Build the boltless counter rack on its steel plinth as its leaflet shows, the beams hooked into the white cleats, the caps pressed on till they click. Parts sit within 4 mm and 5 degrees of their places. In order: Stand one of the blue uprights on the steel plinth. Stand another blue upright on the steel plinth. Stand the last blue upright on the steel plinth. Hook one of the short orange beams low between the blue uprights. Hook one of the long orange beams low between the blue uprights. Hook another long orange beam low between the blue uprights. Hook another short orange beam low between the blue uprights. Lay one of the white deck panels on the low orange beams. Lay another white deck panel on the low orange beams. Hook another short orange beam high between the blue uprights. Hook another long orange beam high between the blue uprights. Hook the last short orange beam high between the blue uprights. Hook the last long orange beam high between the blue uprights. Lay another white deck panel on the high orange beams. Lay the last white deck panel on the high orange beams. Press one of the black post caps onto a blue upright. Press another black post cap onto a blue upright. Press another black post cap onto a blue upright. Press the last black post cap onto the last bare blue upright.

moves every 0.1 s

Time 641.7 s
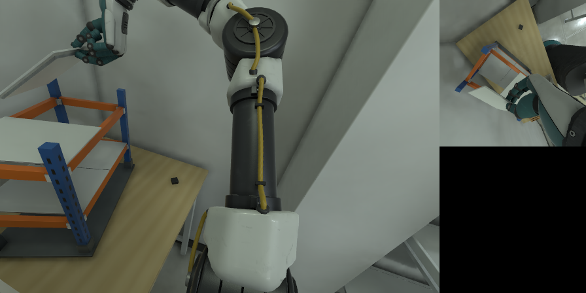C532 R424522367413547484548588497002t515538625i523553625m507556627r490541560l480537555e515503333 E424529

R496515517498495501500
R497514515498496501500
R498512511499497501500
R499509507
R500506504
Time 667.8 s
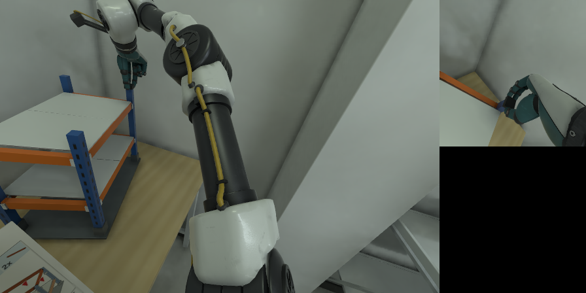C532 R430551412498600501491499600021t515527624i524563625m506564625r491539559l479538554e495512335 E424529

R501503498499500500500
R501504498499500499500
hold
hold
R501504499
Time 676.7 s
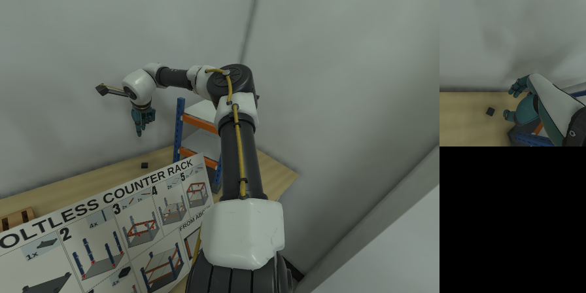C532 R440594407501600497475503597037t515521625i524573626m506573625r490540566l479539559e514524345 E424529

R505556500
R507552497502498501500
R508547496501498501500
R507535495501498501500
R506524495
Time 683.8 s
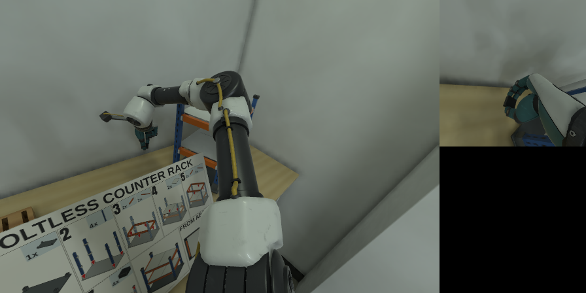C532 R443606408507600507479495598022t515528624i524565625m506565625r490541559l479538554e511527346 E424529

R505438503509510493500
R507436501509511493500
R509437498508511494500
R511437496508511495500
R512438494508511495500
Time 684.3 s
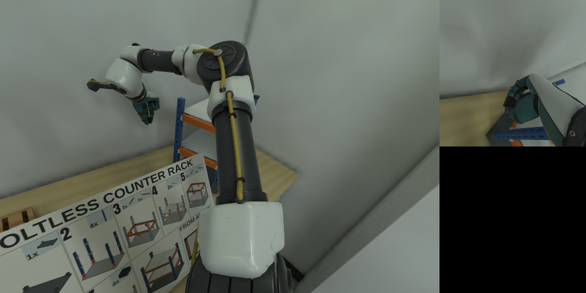C532 R447577409519597518495483598022t515528624i524565625m506565625r490541559l479538554e508513340 E424529

R514438492509512496500
R516440490508513496500
R522442490507514497500
R529446491505516498500
R540455494502517500500
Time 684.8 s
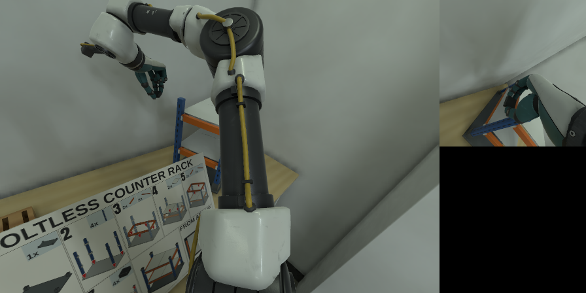C532 R456549406529593524515471594022t515528624i524565625m506565625r490541559l479538554e509503332 E424529

R548466497499518501500
R547481499496516502500
R539493499496513501500
R523505498497508501500
R509512498
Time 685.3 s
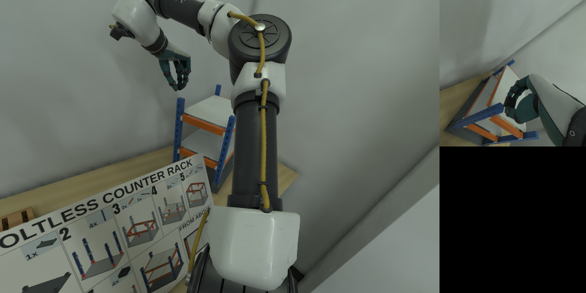C532 R474541405531594514537475589022t515528624i524565625m506565625r490541559l479538554e518504334 E424529

R502511498
R501506499500500499500
hold
hold
hold
hold
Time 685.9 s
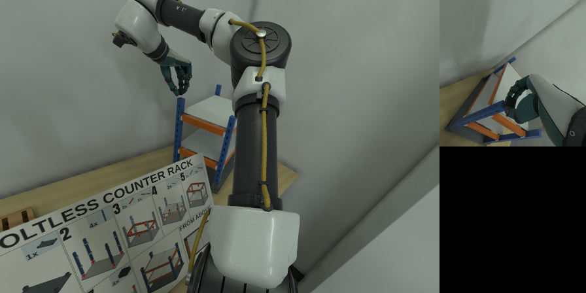C532 R475545405531594513538475589022t515528624i524565625m506565625r490541559l479538554e519505335 E424529

hold
R500502498
R500506497
R500508498
R500507498
hold
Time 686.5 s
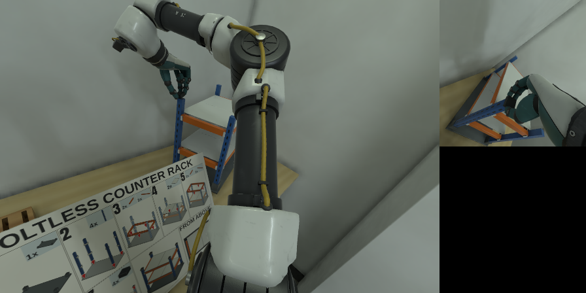C532 R475548405531594513538475589022t515528624i524565625m506565625r490541559l479538554e520507336 E424529

R501501498
R503498499
R505498500
R506498501500501501500
R505499500500501502500
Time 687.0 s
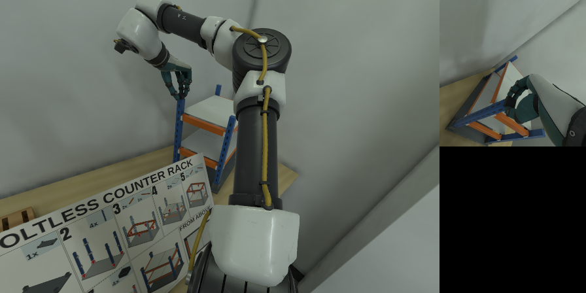C532 R476548405531594513538475589022t515528624i524565625m506565625r490541559l479538554e521508337 E424529

R504499500499500504500
R503498499498500506500
R504499499497500508500
R504499499497500509500
R504499500496500510500
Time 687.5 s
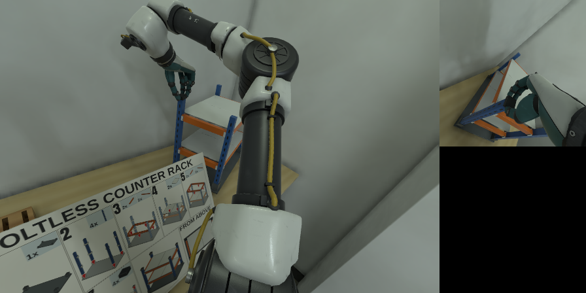C532 R477549406521597509541482590022t515528624i524565625m506565625r490541559l479538554e526510338 E424529

R503499500496500510500
R503499500496500510500
R503500499497500510500
R503500499497500508500
R503499499497500507500
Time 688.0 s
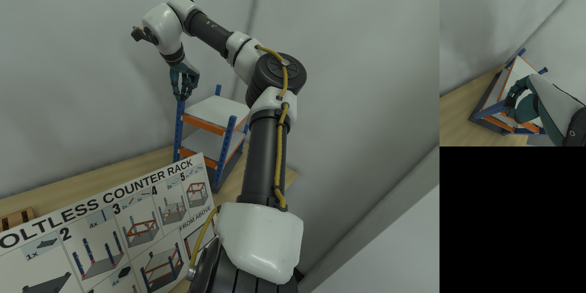C532 R477550406505600503542495590022t515528624i524565625m506565625r490541559l479538554e532515340 E424529

hold
R501498499499500502500
R501499498500500501500
hold
hold
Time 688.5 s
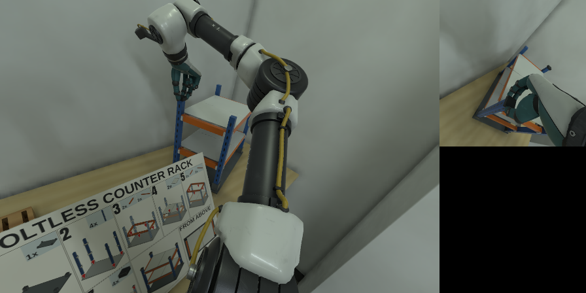C532 R477550406501600501543498590022t515528624i524565625m506565625r490541559l479538554e533517341 E424529

R501498499
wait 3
R501499498
R501501498
R501503498
R501503499
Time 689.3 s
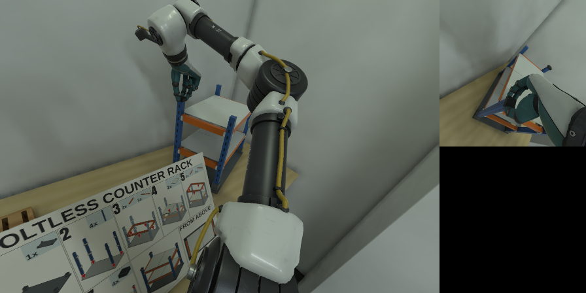C532 R477551406501600502543498590021t515528624i524565625m506565625r490541559l479538554e533517341 E424529

R501502498500500501500
R500503499
R500503499
hold
R501503499
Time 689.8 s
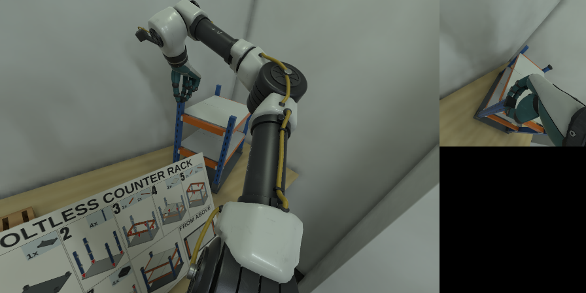C532 R477551406500600502543498590021t515528624i524564625m506565625r490541559l479538554e534518342 E424529

hold
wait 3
R500501499
R500499499
R500498499
R500496498
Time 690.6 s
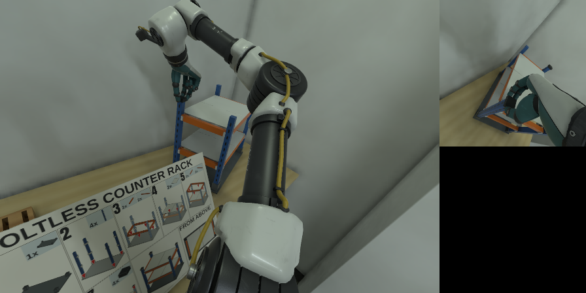C532 R477551406500600502543499590021t515528624i524564625m506565625r490541559l479538554e533518341 E424529

R501496498
hold
hold
R501496498
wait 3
Rt501510498i499495499m500495499
Rt500501500i500499500m500499500
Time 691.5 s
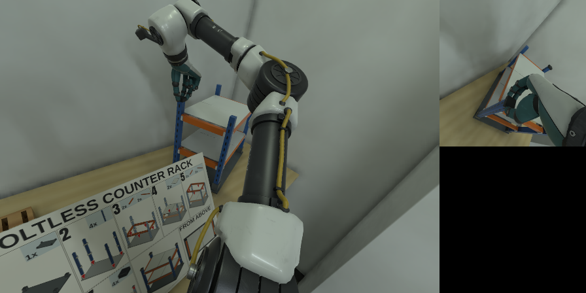C532 R477550406500600501543499590023t515528625i524565626m506566626r490541559l479538554e534517341 E424529

Rt500498500i500502500m500502500
Rt500496500i500504500m500504500
Rt500492499i500509499m500509499r500500502l500500501
Rr500500504l500500502
Ri500505500m500504500l500501504
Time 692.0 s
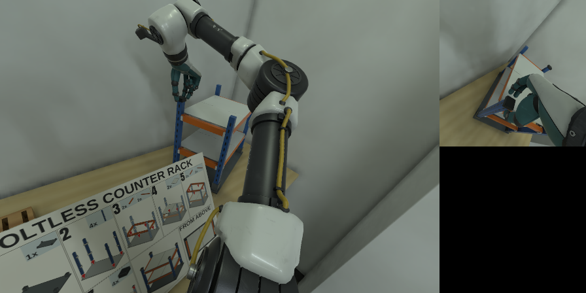C532 R477550406500600502543499590040t515519624i524574625m506574625r491540561l479538556e533517341 E424529

Rt500499500r500500504
R501493498r500499503l500501503
R501483498m501500500r500500502
R501472498r500500502
R501466498
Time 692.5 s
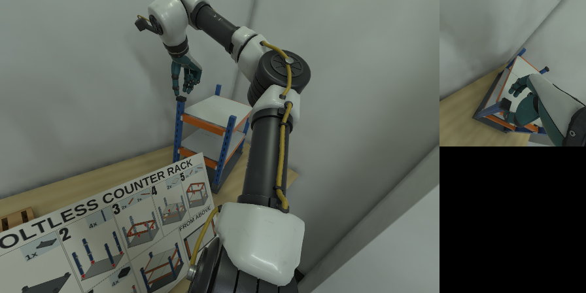C532 R477544406500600501543499590040t515519624i524575626m507574625r491540565l479539559e532513339 E424529

R501467499
R501472499
R501481499
R501489498
hold
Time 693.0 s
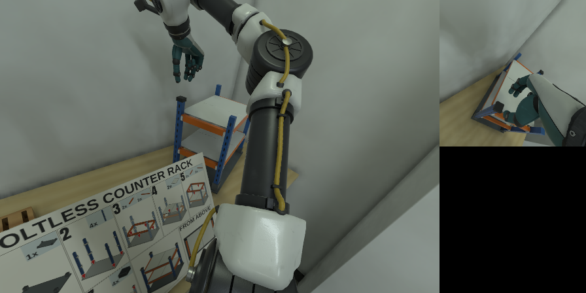C532 R477534406500600501543499590040t515519624i524575626m507574625r491540566l479539559e528506335 E424529

R501497498
hold
hold
R501498499
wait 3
B499503503
B496510512
B491521526
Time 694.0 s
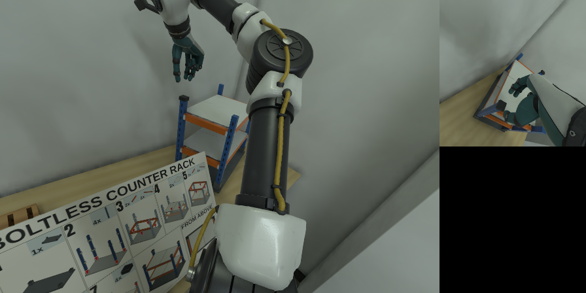C532 R477534406500600501543499590040t515519624i524575626m507574625r491540566l479539559e529506334 E424529

B486533540
B481544553
B478551563
R501498497 B475556569
B473559573
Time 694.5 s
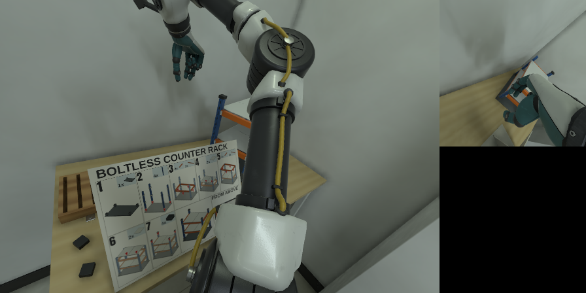C532 R477533405500600502543498590040t515519624i524575626m507574625r491540566l479539559e531506338 E424529

B472560575
B473559574
B475555568
B478549561
B482540549
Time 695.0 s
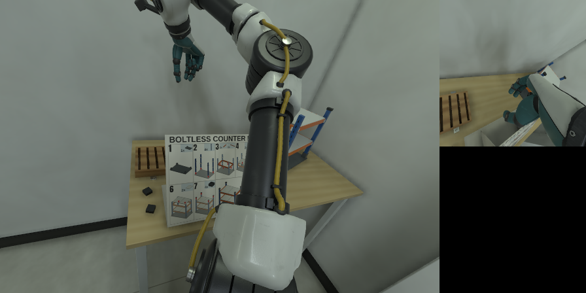C531 R477533406500600502543498590040t515519624i524575626m507574625r491540566l479539559e530506339 E424529

B487531537
B492520524
hold
hold
hold
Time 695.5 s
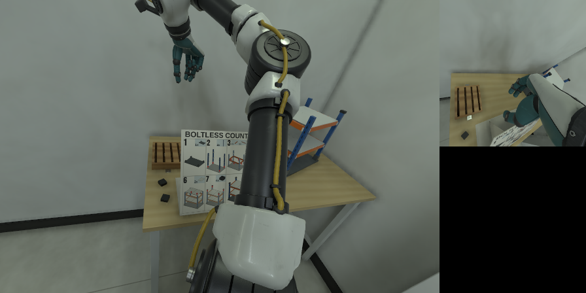C532 R477534407500600501543499590040t515519624i524575626m507574625r491540566l479539559e527507335 E424529

hold
hold
hold
hold
hold
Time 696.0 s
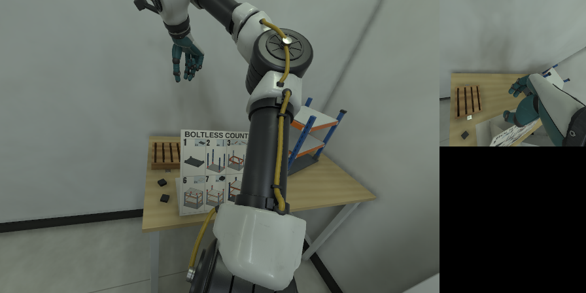C532 R477534406500600502543498590040t515519624i524575626m507574625r491540566l479539559e528506335 E424529

R500501499t500501500i500498500m500498500
R495510498500501500500t501503500
R489522498501503500500t501508499i500495499m500496499r499500498l500501498
R483537498501505499500t500501500i500499500m499500500r499500500l500500501
R481547497501506499500i500501500m500501500l500500501
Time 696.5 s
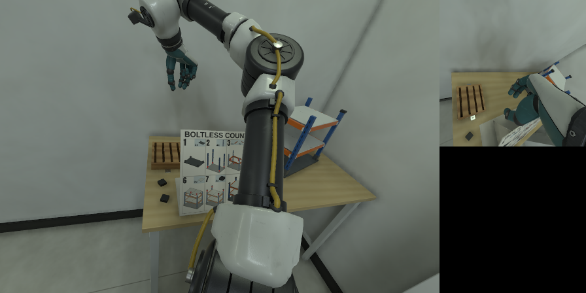C532 R472544406501600502546497589033t515524624i524571625m506572625r490540565l479539559e526508337 E424529

R481554495500506499500
R483556493500506500500
R486557490500506500500
R488557488500506500500
R491558486500506500500
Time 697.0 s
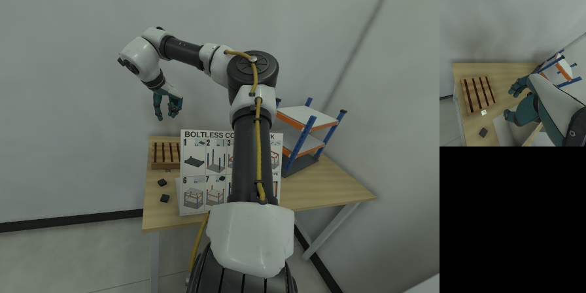C532 R464572402502600502555497583037t515521624i524573625m507573625r490540566l479539560e521516342 E424529

R494558484500507501500
R498558482500507501500
R501557480500507501500
R504556478499507501500
R506554476499507501500
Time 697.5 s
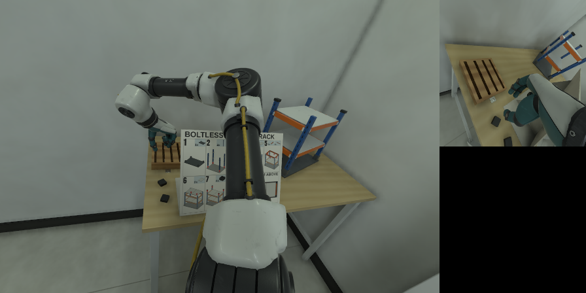C532 R464601394501600501565498576037t515521624i524573625m507573625r490540566l479539560e517525346 E424529

R509550476499507501500
R510545476499506501500
R510534480499505501500
R508523485499504501500
R505512491
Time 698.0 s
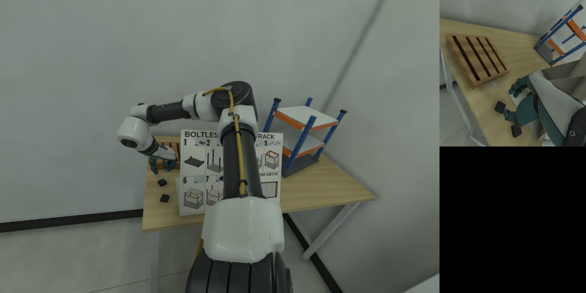C532 R468619385500600500571500570037t515521624i524573625m507573625r490540566l479539560e517532349 E424529

hold
hold
R501498499
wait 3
R501507499
R501516499
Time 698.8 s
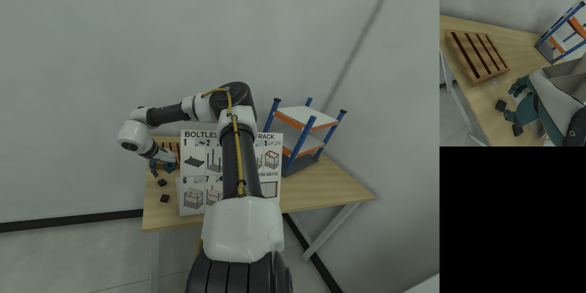C532 R468622384500600500571500570037t515521624i524573625m507573625r490540566l479539560e516533349 E424529

R501521498500500499500
R501519499
R501516499
R501513499
R501510498
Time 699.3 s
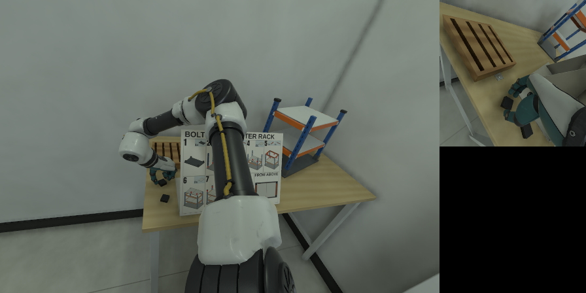C532 R468632384501600500571500570037t515521624i524573625m507573625r490540566l479539560e509533348 E424529

R501508498
R501505499
R501502499
hold
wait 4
Rt500504500i500495500m500495500
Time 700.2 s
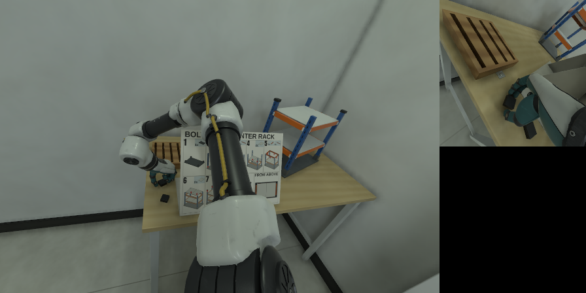C532 R468634384501600500571500570036t515521624i524573625m507573625r490540566l479539560e507533348 E424529

hold
Rt500504500i500495500m500495500
Rt500503500i500495500m500495500
Rt500503500i500495500m500495500
Rt500503500i500495500m500495500
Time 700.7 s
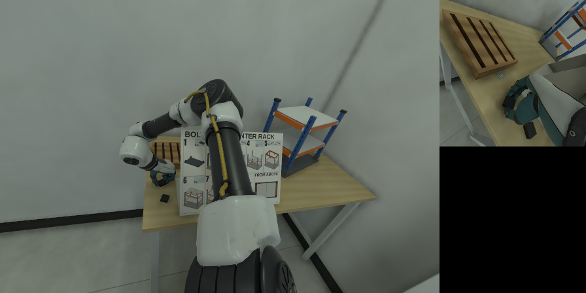C532 R468634384501600500571500570025t515526624i524566626m507566626r490540566l479539560e507533348 E424529

Rt500502499i500498499m500499499
Rt501510498i499496499m499496498r500500498l500500498
Rt502518495i499493498m499493497r500500497l501500497
Rt502520494i498491497m499491496
Rt501519494i499490497m500490496r500500497l501501497
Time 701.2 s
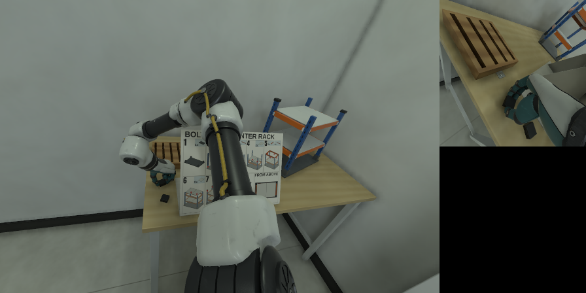C532 R468634384501600500571500570022t515528624i523565625m506564625r490540563l479539557e507533348 E424529

Rr500500497
Rl501500498
Ri498490497r500501497l500500498
hold
Rm499491497r500500498l501498500
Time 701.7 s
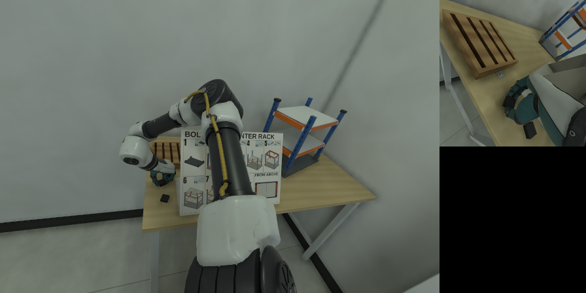C532 R468634384501600500571500570022t515528624i523564625m507564625r490541559l479540554e507533348 E424529

hold
Rr500500499
hold
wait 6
R501491499
R501483499
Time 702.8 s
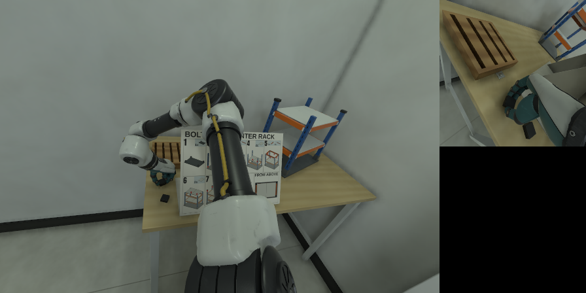C532 R468633384500600500571500570022t515528624i523564625m506564625r490540558l479538554e507533348 E424529

R501474499
R501470499
R501473499
R501478499
R501486498
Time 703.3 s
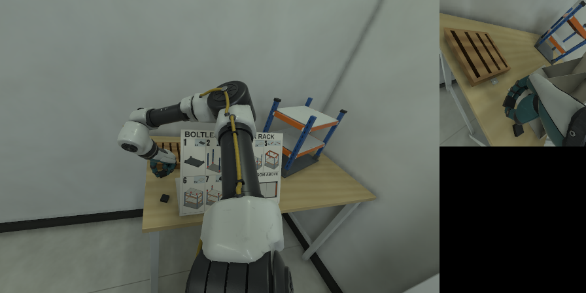C532 R468621384500600500571500570022t515528624i523564625m506564625r490540558l479538554e515532349 E424529

R501491499
hold
hold
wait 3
R495488502501498501500
R489476506501495501500
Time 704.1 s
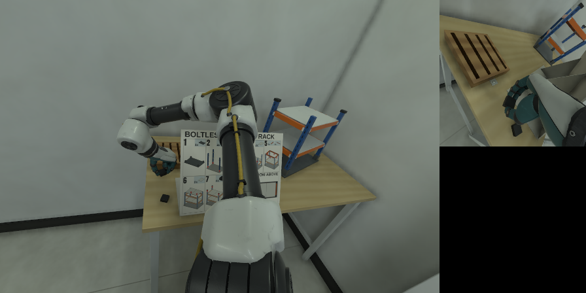C532 R467620384500600500571500571022t515528624i523564625m506564625r490540558l479538554e516532349 E424529

R483463510502492502500
R481455512503491502500
R480449513504490503500
R480446513504490502500
R482445511504490502500
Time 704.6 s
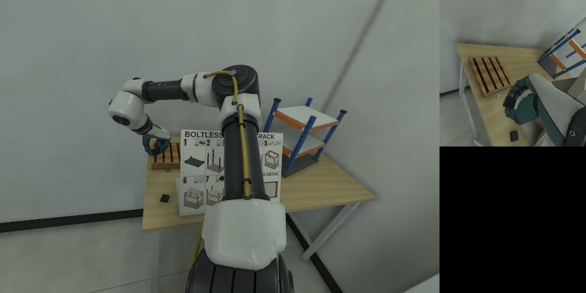C532 R458599391497600504560499580022t515528624i523564625m506564625r490540558l479538554e516522345 E424529

R484443510504490502500
R487442508504490502500
R489442507505490502500
R491441505505490501500
R493441504506491501500
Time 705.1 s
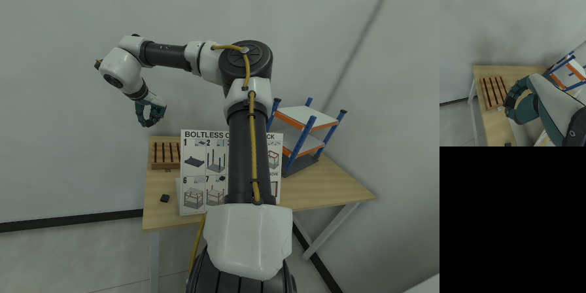C532 R451572395493599510546494589022t515528624i523564625m506564625r490540558l479538554e517511339 E424529

R495440503506491501500
R497441501506491501500
R499444499506492501500
R501450498505493501500
R502460498504495500500
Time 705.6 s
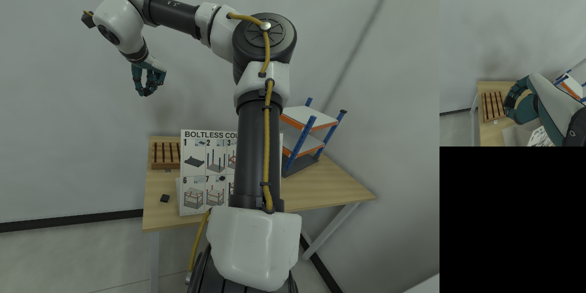C532 R449546397490598519533486593022t515528624i523564625m506564625r490540558l479538554e520502332 E424529

R502471498503496500500
R501484498
R501492499
R501496499
hold
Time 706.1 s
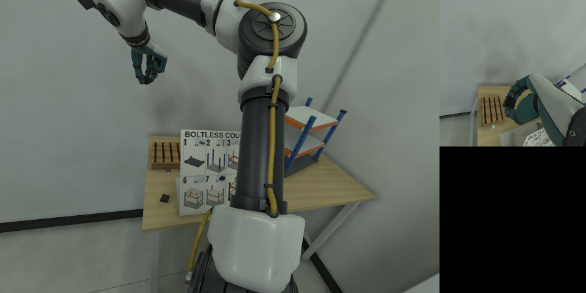C532 R450538397489597521530483594022t515528624i523564625m506564625r490540558l479538554e521500330 E424529

hold
hold
hold
B499499497
B494495489
R502498499 B488489477
